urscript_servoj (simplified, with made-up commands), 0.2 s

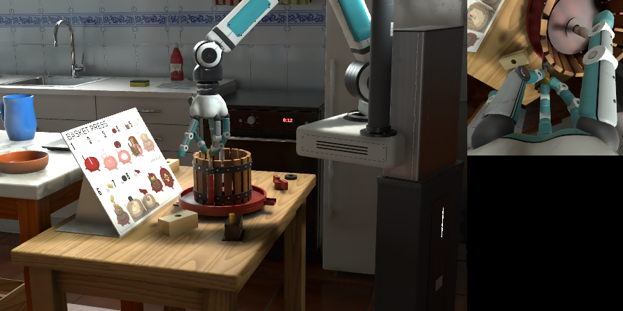R joints -49 15 119 1 47 -146, 353 343 196, -1 1 -100, -97 -24 0, 11, tips 0 -13 146, 100 -32 140, 8 11 146, -8 10 147, -100 -33 140. Torso joints 678. Base. Camera -782 1650 578, 61 -76 -23, -78 -62 -2
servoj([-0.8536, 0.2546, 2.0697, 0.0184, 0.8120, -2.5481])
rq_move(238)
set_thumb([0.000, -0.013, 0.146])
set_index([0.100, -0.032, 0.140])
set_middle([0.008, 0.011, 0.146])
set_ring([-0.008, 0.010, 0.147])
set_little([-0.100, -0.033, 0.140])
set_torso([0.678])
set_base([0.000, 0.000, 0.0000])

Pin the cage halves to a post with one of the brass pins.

servoj([-0.8523, 0.2622, 2.0744, 0.0186, 0.7998, -2.5497])
rq_move(255)
set_thumb([0.000, -0.003, 0.140])
set_index([0.100, -0.033, 0.140])
set_middle([0.002, 0.003, 0.141])
set_ring([-0.002, 0.001, 0.141])
